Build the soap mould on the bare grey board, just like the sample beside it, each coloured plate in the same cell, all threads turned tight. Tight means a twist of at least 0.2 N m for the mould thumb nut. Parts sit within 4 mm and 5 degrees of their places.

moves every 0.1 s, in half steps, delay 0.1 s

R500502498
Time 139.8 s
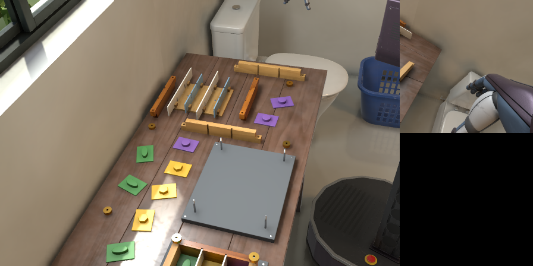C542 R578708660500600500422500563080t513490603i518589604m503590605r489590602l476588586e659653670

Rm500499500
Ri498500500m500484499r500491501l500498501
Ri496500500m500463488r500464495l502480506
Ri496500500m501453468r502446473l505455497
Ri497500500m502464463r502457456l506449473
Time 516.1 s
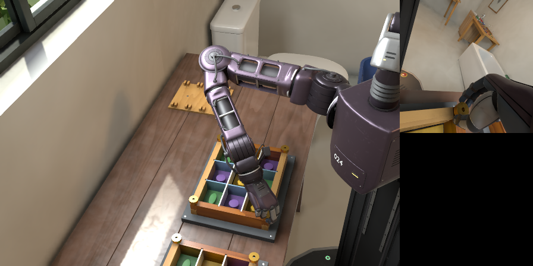C542 R528747441500600500553500415024t514517605i520553606m505554605r492535548l482535543e499679518

R524502485500496500500t500498499i500511499m500510500r500500502l500500501
R528502495500492500500t499502499i500508500r500499503l500499503
R529502499500490500500t500506499
R526502494500490500500t500510499r500499505l501498503
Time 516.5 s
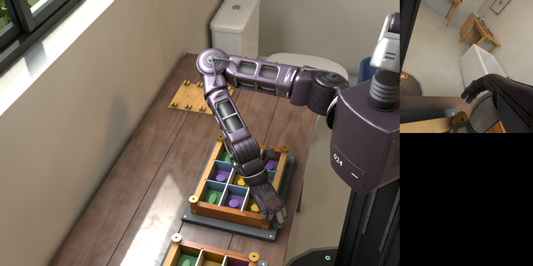C542 R532747440500600500556500417044t512507604i520563605m506564605r492534550l482534546e498679515

R520502486500490500500t500511499l501499503
R511502480500488500500t499512499
R499502477502488500500t498511499r500500502
R491502477502490500500t496509499l500500502
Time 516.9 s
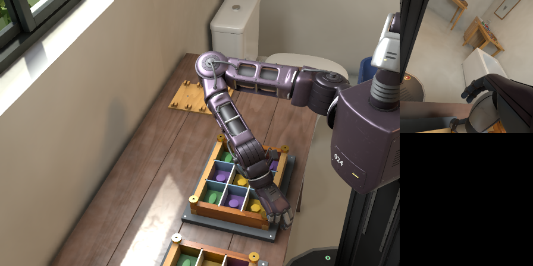C542 R535747438501600500560499420037t517514604i520563606m505564605r492533554l482533548e497680512

R482504481500490502500t494505500
R479504486500490502500t493500500
R481504495500488500500t493496501
R483504502500488500500t494493501
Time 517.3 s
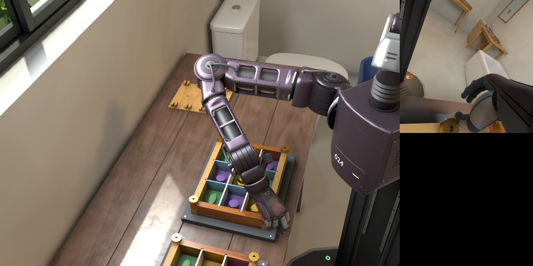C542 R531747434500600500565500424027t513524603i520563606m505564605r492533555l482533550e496679509

R489504510500490500500t497491501
R498502516500490500500t500492501
R507502522500490500500t502491501
R513502524500490500500t504491501
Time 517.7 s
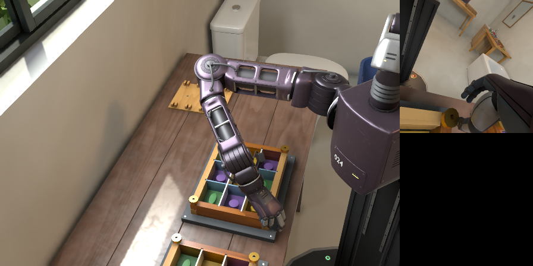C542 R529747437500600500571499429033t505517604i520563606m505564605r492533555l482533550e497681512

R519502523502492500500t507492501
R526502519502492500500t510496501
R530502512502490500500t512501501e500492498
R528502503500490500500t511506501e498490491
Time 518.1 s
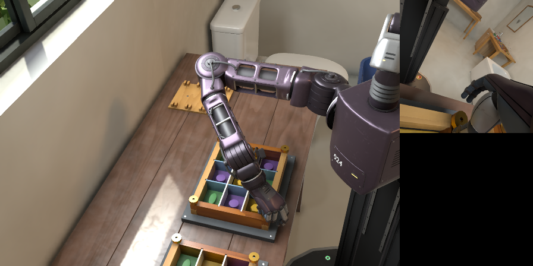C542 R532747441500600500574500433046t509505604i520563606m505564605r492533555l482533550e497681513

R522502493500490500500t507509500e496492483
R514502485500490500500t503508500e493490478
R505504481500490500500t500507500e493498478
R497502479500492500500t497505500e495500478
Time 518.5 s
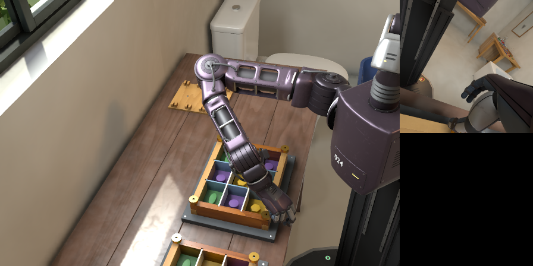C542 R536747439500600500579500439037t520514605i520563606m505564605r492533555l482533550e496680509

R489502479500492500500t495503500e496498483
R482502479500490500500t493501500
R479504485500490500500t491498500
R479504495500490500500t489493501
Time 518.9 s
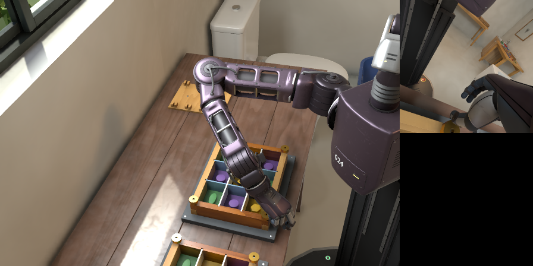C542 R534747436500600500582500443028t521523604i520563606m505564605r492533555l482533550e495680506

R482504508500490500500t489490501
R487504518500490500500t492487501
R496506524500490500500t496486501
R506504526500492500500t501487501
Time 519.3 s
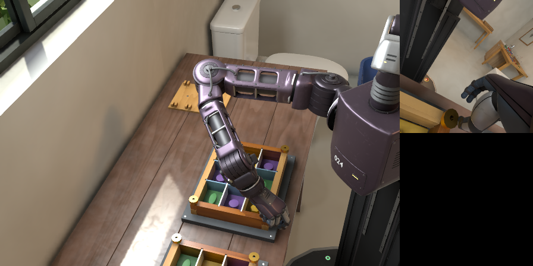C542 R531747438500600500586500449034t505517604i520563606m505564605r492533555l482533550e495682508

R514504526500492500500t505489501
R519502525502490500500t509494501
R522502518502490500500t511500501
R525502508502490500500t511505500
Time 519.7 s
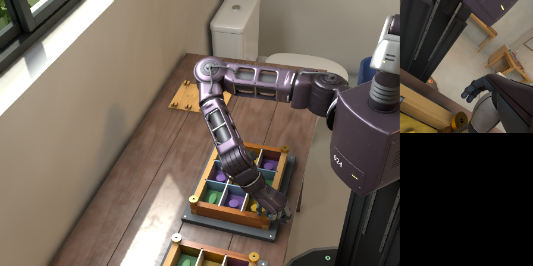C542 R532747442500600500589500454048t506503604i520563606m505564605r492533555l482533550e496682510

R523502497500492500500t508509500
R519502490500492500500t505511500
R511502482500492500500t501509500
R504502476500490500500t498509500
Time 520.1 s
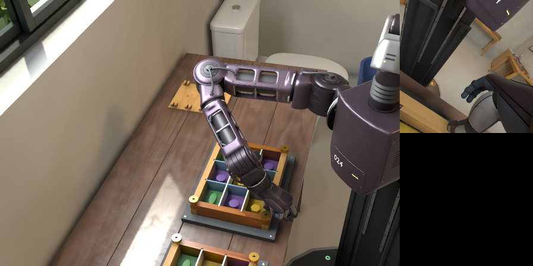C542 R536747442500600500591500460041t518510604i520563606m505564605r492533555l482533550e495682508

R494502476500490500500t495506500e495492472
R487502476500490500500
R482504483500490500500t492499500
R480504491500490500500t490495500
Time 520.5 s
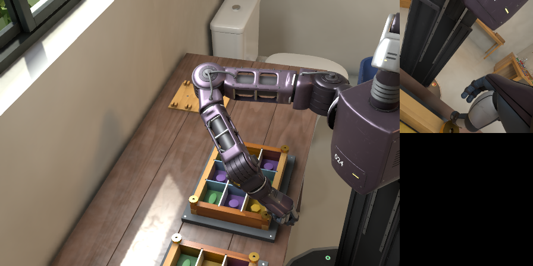C542 R535747438500600500594500466029t519522604i520563606m505564605r492533555l482533550e494682502

R481506502500490500500t490492501
R485504513500490500500t492488501
R491504520500492500500t496486501
R496504526500492500500t501486501
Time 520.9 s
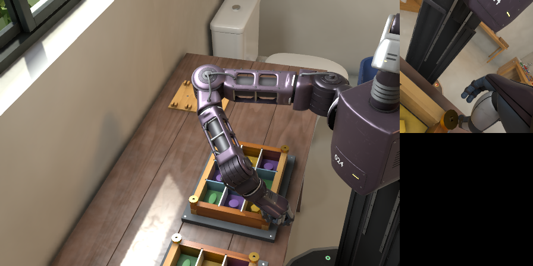C542 R532747438500600500596500472029t506522603i520563606m505564605r492533555l482533550e494683502

R504504528500492500500t505487502
R511504530502490500500t510491502
R519502525502492500500t513497502
R523502516502492500500t513504501
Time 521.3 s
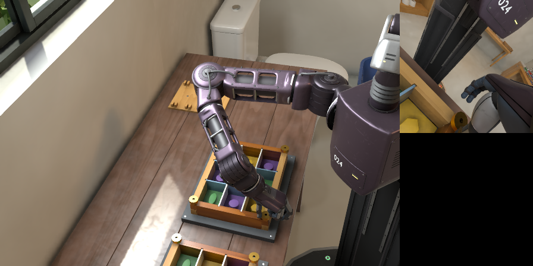C542 R532747443500600500598500478048t505503604i520563606m505564605r492533555l482533550e495683506

R522502503500492500500t510509501
R518502492500490500500t505509500
R513502482500490500500t502508500e494486474
R508502477500492500500t499507500e495490470
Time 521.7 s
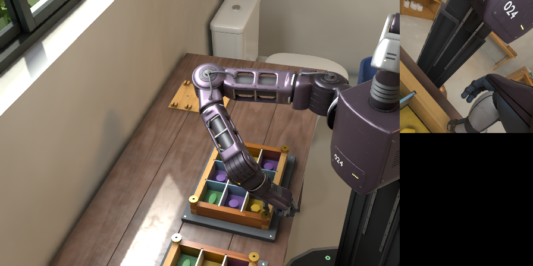C542 R536747444500600500599500484041t519510605i520563606m505564605r492533555l482533550e494684504

R500502475500492500500t496506500e495492470
R494502474500490500500t494504500
R489502479500490500500t492500500
R485506486500490500500t490495500
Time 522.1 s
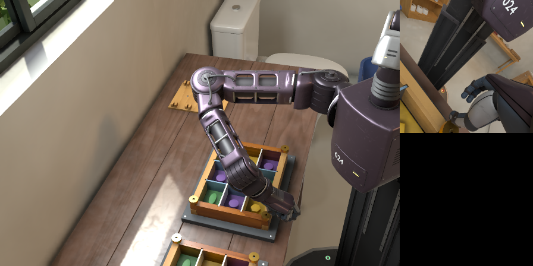C542 R536747439500600501600500491028t521522604i520563606m505564605r492533555l482533550e493683497

R480504497500490500500t489492500
R480504507500490500500t490489501
R483504518500490502500t493486501
R488504524500492502500t498484502
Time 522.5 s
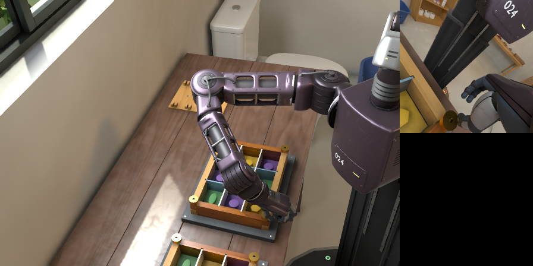C542 R534747440501600500600499497027t508524602i520563606m505564605r492533555l482533550e493683497

R493504529500492500500t502483502
R499504531500492500500t507483502
R505506528502492500500t512486502
R510506525502492500500t517493502
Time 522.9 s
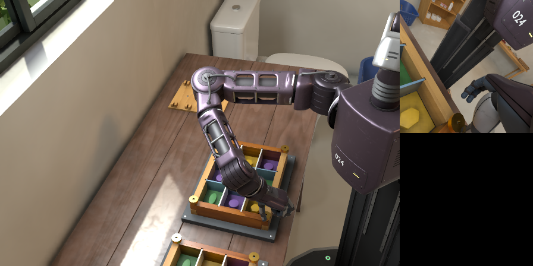C542 R533747444500600499600500503043t496507602i520563606m505564605r492533555l482533550e494683500

R512504517t521501502
R510504511502498499500t523507502
Rt522512501
Rt511512500
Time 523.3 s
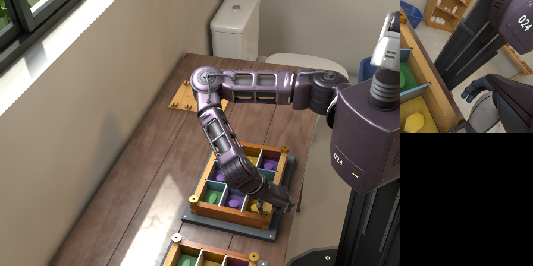C542 R534747446500600500600500506047t517504604i520563606m505564605r492533555l482533550e494683501

R502502499t496508500
Rt491505500
Rt491503500
R502504499
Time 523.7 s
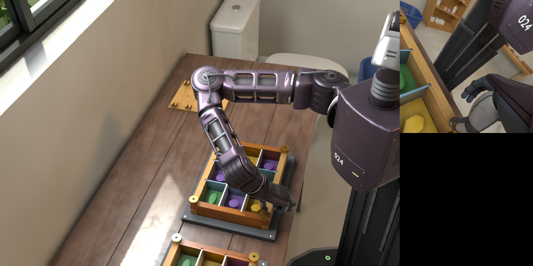C542 R534747447500600500600500506037t515514604i520563606m505564605r492533555l482533550e494684501

Rt497501500
Rt497501500
hold
Rt496501500
hold
R505502495500498500500t496502500
R512502493500494500500t496502500
R515502487500492500500t495502500
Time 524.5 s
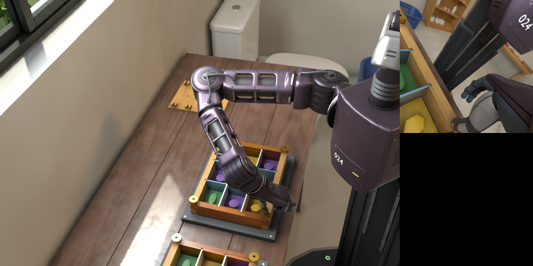C542 R534748447500600500600500506037t514514605i520563606m505564605r492533555l482533550e494684501

R515502481500490500500
R511502474500490500500t492503499
R507502471500490500500t488505499
R501502469498490500500t486505499
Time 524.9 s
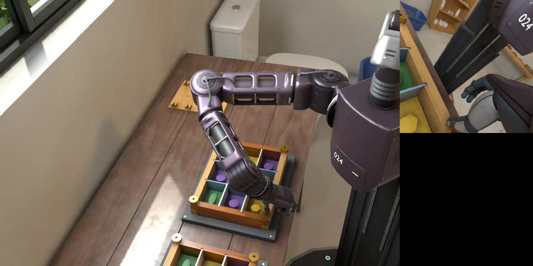C542 R536748445500600501599500512039t524512605i520563606m505564605r492533555l482533550e493684495

R495502472498488500500t481506499
R489502477498486500500
R483504484498488500500t477499500
R481506495498488500500t476493500e499492504
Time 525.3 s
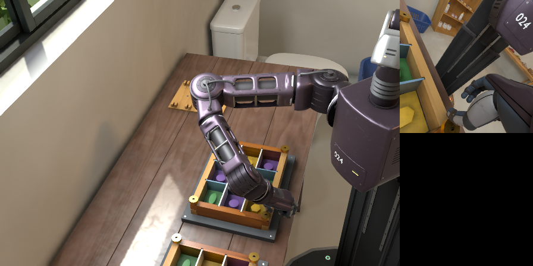C542 R536747442500600501599500517027t528523603i520563606m505564605r492533555l482533550e493684493

R480506505498488501500t474489501
R479506503500490502500t473484501
R475506494t472480500
R471504485t474476499
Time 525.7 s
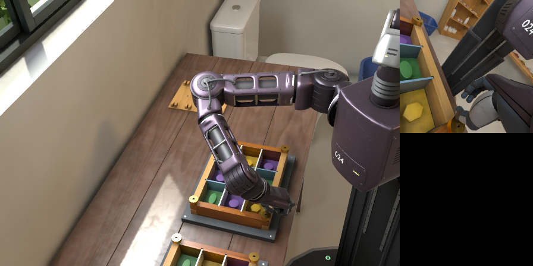C542 R533747445500600501597500523019t517532601i520563606m505564605r492533555l482533550e493684494

R466504479t475470499
R466502477t476464500
Rt476456500
Rt477450500
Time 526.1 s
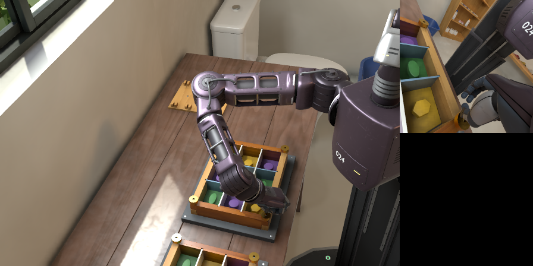C542 R530748445501600502597499525010t513541597i520563606m505564605r492533555l482533550e493685494

R479500476t478447499
Rt478446498
hold
Rt479446498
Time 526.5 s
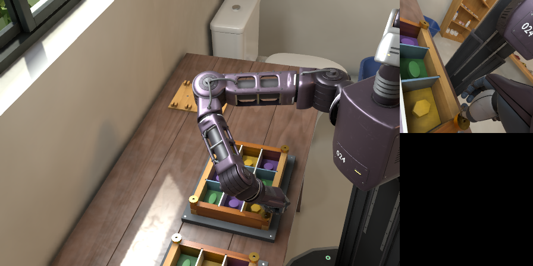C542 R531747445501600502597498525010t513541600i520563606m505564605r492533555l482533550e493685494

R477504478495502503500t480446498
R477504478t481446498
R477504478t487463504i500496500m500497500
R470506472t496480505i500494500m500495500
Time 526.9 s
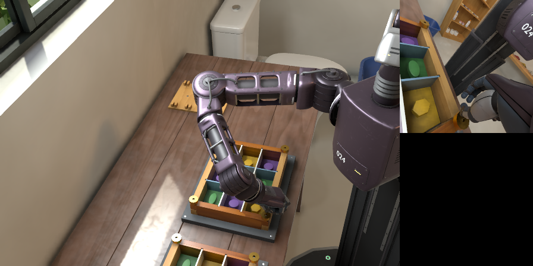C542 R530747445501600501597499525009t514541600i520563606m505563605r492533555l482533550e493685494

R462506464t498483505i500494500
R466502469t496485507i500494500m500495500
R475498477t493481510i500494500m500495500
R480496483500514502500t491480511i500493499m500495500
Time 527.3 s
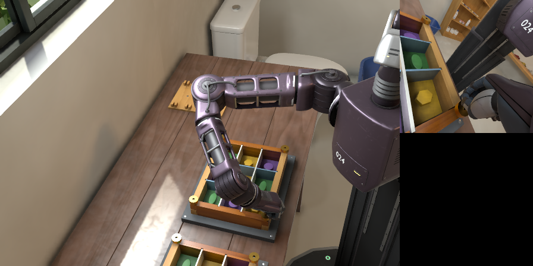C542 R528749442501600501597499525000t521554593i521559606m505558605r492533555l482533550e493685493

R480496483500528502500t491480511i499491499m500495500
R481496485500540502500t491481511i499490499m500495500
R481496485498544501500m500500499
R483496486498546500500t489481510i498487498m500500499
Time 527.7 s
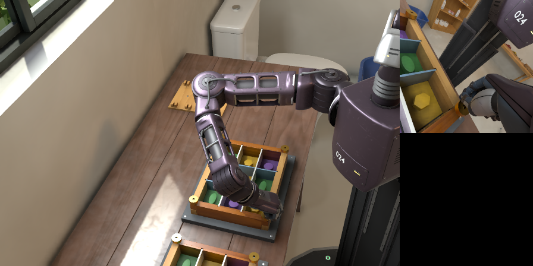C542 R527748442500600501600500507000t523555595i522559607m506555606r492533555l482533550e493685496

R483498486500546500500i498486498
R483498484500546502500i498485498
R483500484500546502500i497485498
R483500484498546501500t487483508i496485497
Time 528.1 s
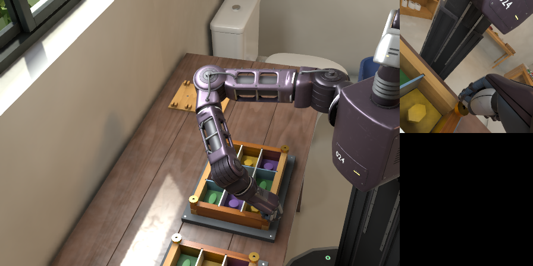C542 R527748442501600501596500474000t527553596i523557608m506555605r492533555l482533550e495686506

R481500485498546501500t487493504i495483495m499494498r500501499l500500499
R481502487500548502500t488502500i495479493m499490496r500500498l501500498
R482502487500546502500t487507496i496479491m499488495r500500497
R483502486500544502500l501500498
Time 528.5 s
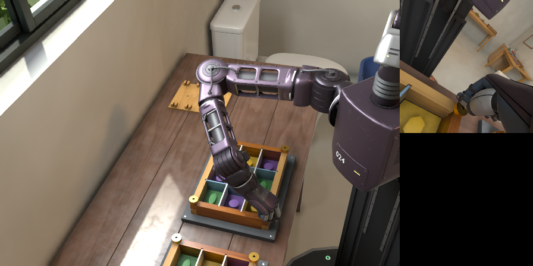C542 R527748442501600501586500449000t529551597i522553607m505553604r492534554l482533549e496686511

R484502488498538500500t487508496i494481492r500500498l500500498
R487500495498528500500i491483493m500496498r500500498l500500498
R487500495r500500498l500500498
Ri493481493r500500498
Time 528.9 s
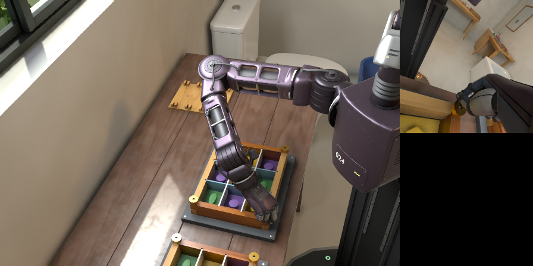C542 R527748440501600500573499431000t529552596i523552607m504545601r492533551l482533546e498685516

Ri494481493r500500498l500501498
Rr500501498
Rt492505498i495482493m500500501l500500499
R492504500501506502500t491493503i498490496m501506503r500500501l500500501
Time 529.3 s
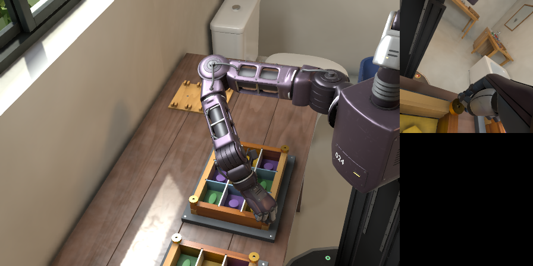C542 R526747440501600500572499431000t527552597i520552607m504543600r492534549l482534544e498685516

R492504500501498502500t488475507i500503498m501514504r500500505
R494506501500472502500t490470508i500509499m501517504r500500504l500499505
R494506501500446502500t489463509i500509499r500500503
R494508501500432500500t486460508r500500502
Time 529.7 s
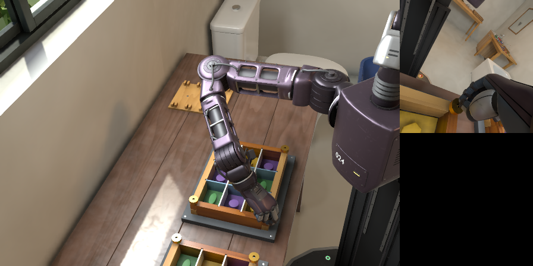C542 R526747440501600499579499439000t522545597i520558606m505558605r492534553l482533547e498685515

R494512501502428500500t486459506i500502500e483502442
R494514501502424500500t486459503r500500502l500500501e484502438
R492516500500424502500t487459502e487502437
R490518498500430502500t489464502e488490439
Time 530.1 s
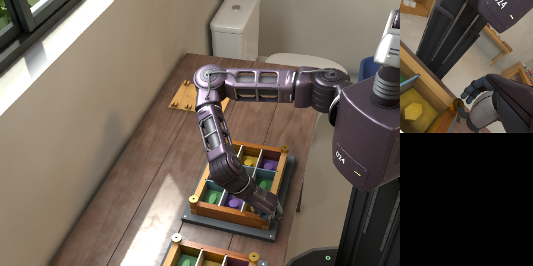C542 R526746441500600500599500484033t511515604i520562606m506561605r492534555l482532550e495686505

R499506498500446500500t503505501i499498500e491476446
R500498498500470500500t507518502i499495499
Rt507519501
Ri500493499
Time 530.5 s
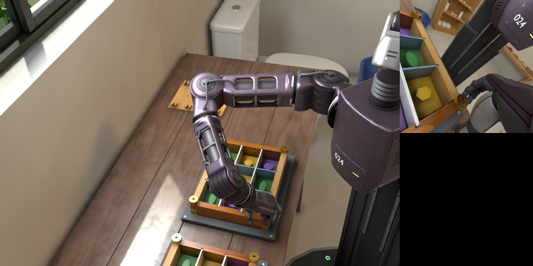C542 R525748440501600500599499515040t510510605i520565606m506561605r492534555l482532550e493684495

Ri500492499
Ri500497499m500496500
Rt500503501i500499500m500495500
Rm500495500
Rt500504500i500499500m500500499
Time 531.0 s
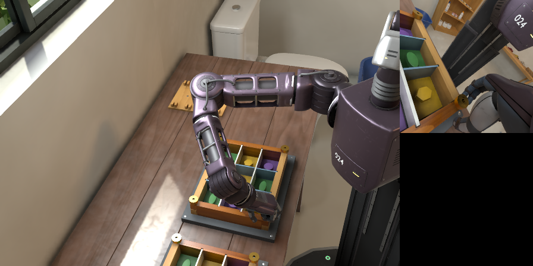C542 R525748440501600500599499515032t512518605i520566606m506559606r492534555l482532550e493684495

Rt500506499m500500499
Rt500506499
Ri500499500
Rt500503500i500499500
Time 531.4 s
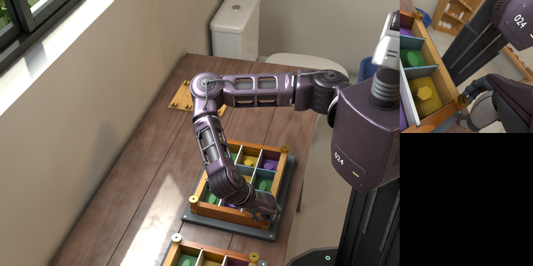C542 R525748440501600500599499515027t513524604i520567606m505560605r492534555l482532550e493684495

Rm500499500
Rt500502501i500499500
Rt500502501
Rt500503500
Rt500505500
Rt500505500
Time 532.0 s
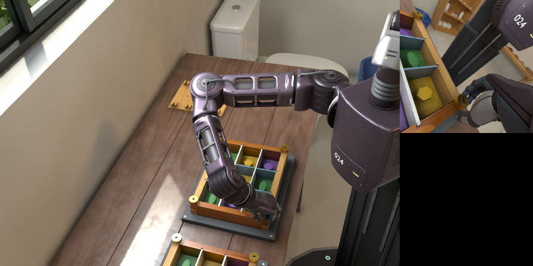C542 R525748440501600500599499515023t513527605i520567606m505560606r492534555l482532550e493684495

Rt500505500
Rt500505500
Rt500505499m500498499
Rt501512495i500493499m500493498r500500499l501501499
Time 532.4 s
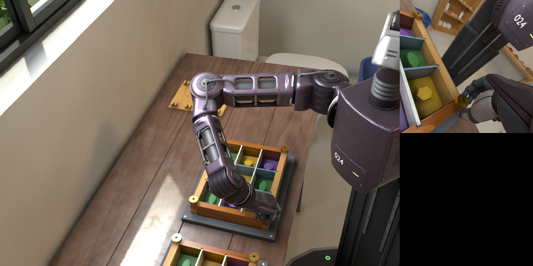C542 R525748440501600500599499515017t513534605i520567606m505560606r492534555l482532550e493684495

Rt503520490i499488498m499488496r500500497l501500498
Rt504524487i499485497m499486495
Ri499485497l501500498
Rt505520490i499484497r500500498l501500498
Rt506520490i498482496m501497499r500500498
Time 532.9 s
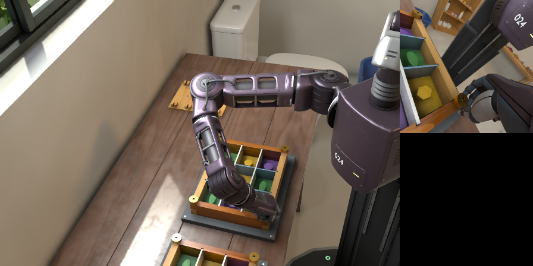C542 R525748440501600500599499515007t511539602i520566605m504550602r492534553l483533548e493684495

R503500503502508500500m501500501r500500498l500500498
R503500503502518500500r500500498l500500498
R503500503500528500500
R503500503500532500500t507520490i497481496m500499500r499500498l500501498
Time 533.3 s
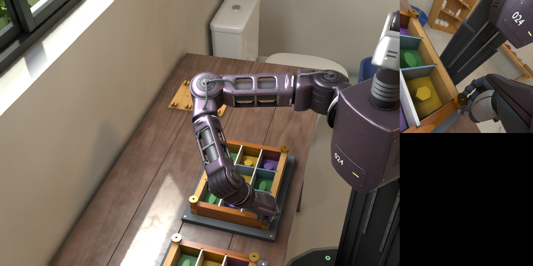C542 R525748440500600501600499509006t511539603i521566605m505550603r492533550l483533546e493684496

R504500501500534500500
R504500501500534500500e504490532
R504500499500534500500t509521489m500498499r500501499l500501499
R504500499500536500500
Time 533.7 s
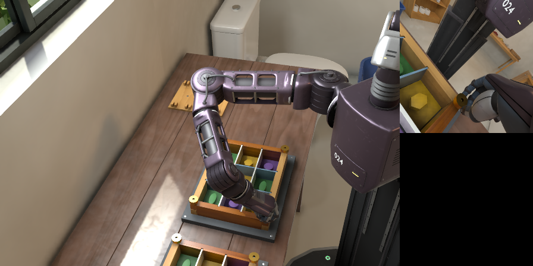C542 R525748440501600500599499487005t509539603i521565605m505550603r492533548l482534544e494684502

R504500499500534500500t507521489i498485497m500494497r500501499
R503502503500534500500r500501499l500501499
R505502505500534500500
R505500503500534500500m500494497r500501500
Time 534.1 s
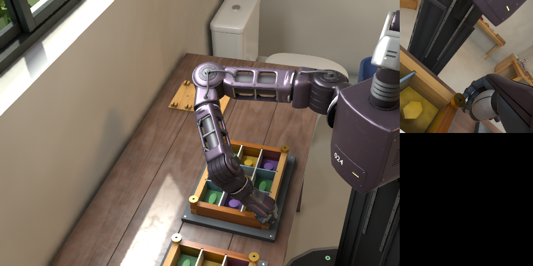C542 R525748440500600500593499464000t510543601i519560605m505550603r492535547l482535543e495684507

R505500503502534500500r500501500e508482525
R506500501502534500500m500493497
R504500501500534500500
R506502501500532500500
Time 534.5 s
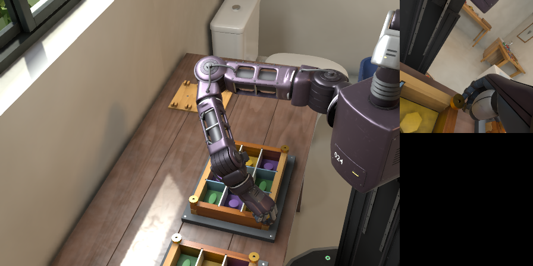C542 R525748440500600500580500440000t510545601i519557604m505550603r492536547l482535542e497682513

R505502503500530500500
R505502503500528500500t504515492
R506500501500518500500
Ri500494499
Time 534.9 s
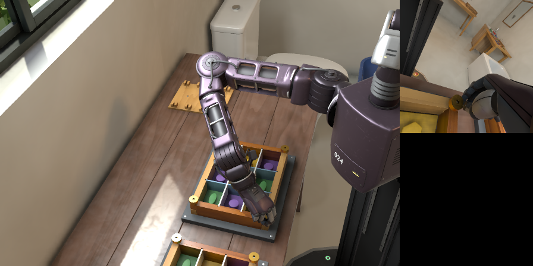C542 R524748440500600500567500425000t512547600i519554604m505551603r492536547l482535542e498681517

R506502501t504515492m499491497
hold
Rt504515492i499494498m500490496
Rt503513493m500491496l500500501
Rt502498500i500499500m500498499r500499501l501499502
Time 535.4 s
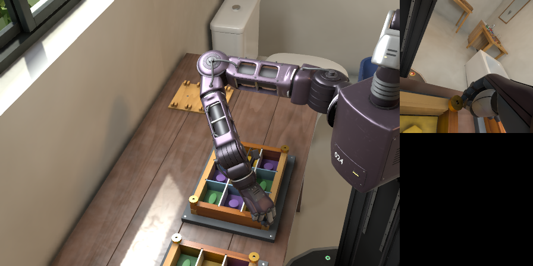C542 R524748440500600500565500424000t512548600i519554604m505551604r492536547l482535542e498681517

Rt501477504i501507501m500508501r500499505l500499504
Rt501472504i501510501m501513501r500499507l501498506
Rt501468504i501510501r500499506
Rt503467503i500505500r500499504l500499503
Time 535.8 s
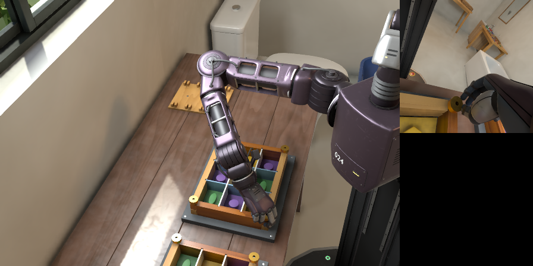C542 R525748439500600500565499424009t510539601i520561605m505560605r492534553l482533548e498681517

Rt504467502i500501500r500500502
Rt502489500l500500501
R502492499t500502500
R499468498t499508501
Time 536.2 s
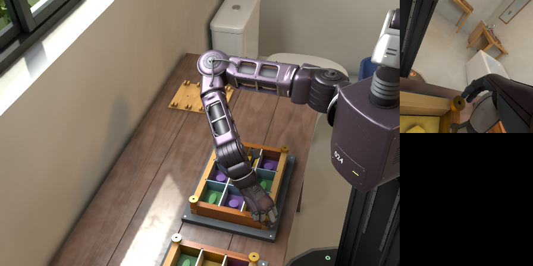C542 R525748441500600500566500424044t514507604i520564605m506564605r492534555l482533550e498682517

R482452506
R448456518
R418472531500498500500e521488542
R400488537500496500500e517494531
